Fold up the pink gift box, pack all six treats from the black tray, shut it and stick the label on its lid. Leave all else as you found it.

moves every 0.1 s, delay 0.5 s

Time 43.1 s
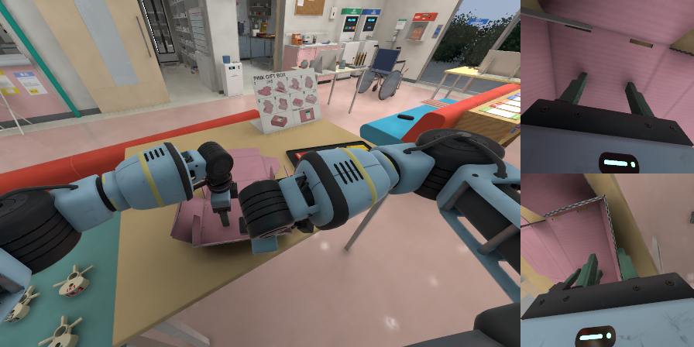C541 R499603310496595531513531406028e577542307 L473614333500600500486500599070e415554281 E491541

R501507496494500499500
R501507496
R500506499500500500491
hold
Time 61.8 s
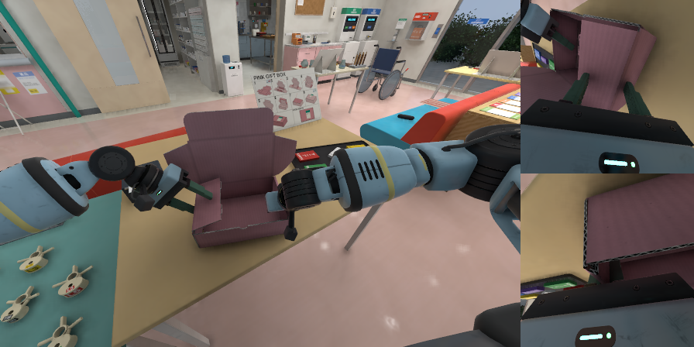C541 R515611336491587548402500481008e594539302 L461594326560580511422561485063e380553259 E491541

L504511500496500518500
L503511500496500518494
L502512500496500517500
L501514500498501516492
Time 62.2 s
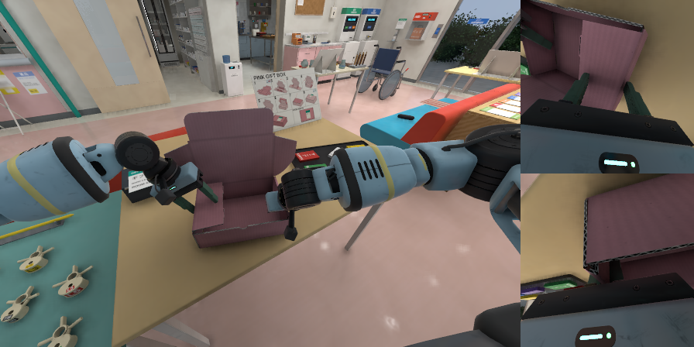C541 R516611336491587548402500481008e593539302 L462596326536593507408536483063e388546267 E491541

L498518499506500511500
L498521499514500505491
L496521498518500502500e485503492
L498521498518500502490
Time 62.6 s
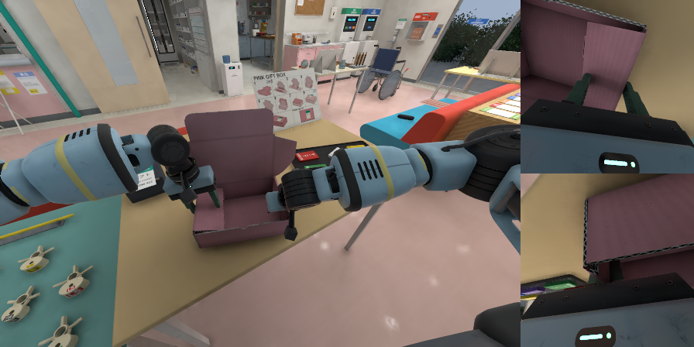C541 R516612336491587548402500481008e594539302 L462600327509600501402509481058e399541275 E491541

L498516498518500502500
L500513498516500502493
L500509498515500502500
L501506498512501502490
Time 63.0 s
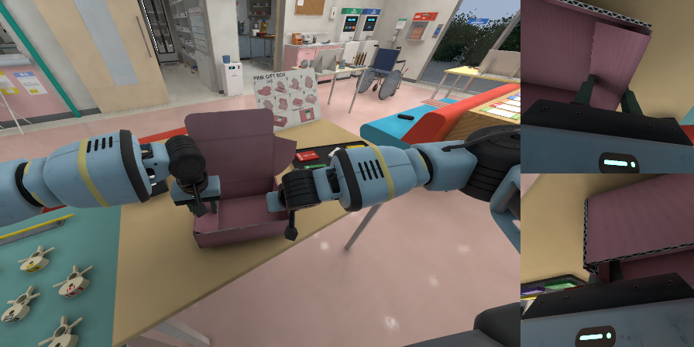C541 R516611336491587548402500481008e594539302 L459606326495598521402499481037e398540274 E491541

L498504497508501501490
L497503497504501500490
L497503497501500500490
L499503498500500500491
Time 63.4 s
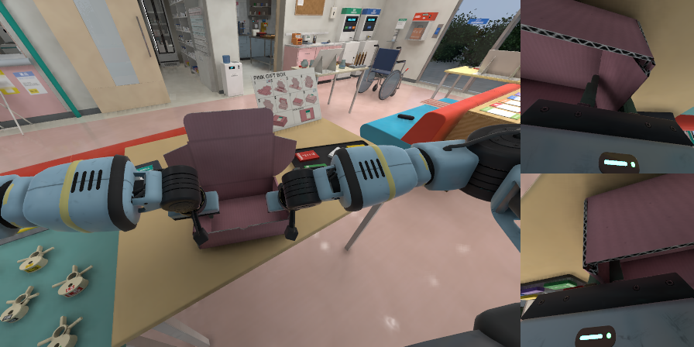C541 R516611336491587548402500481008e594539302 L458608326491590542402499481030e394541272 E491541

L500503498499501500492
L502503499499501499494
L502503499499501500494
L503503499499501500495
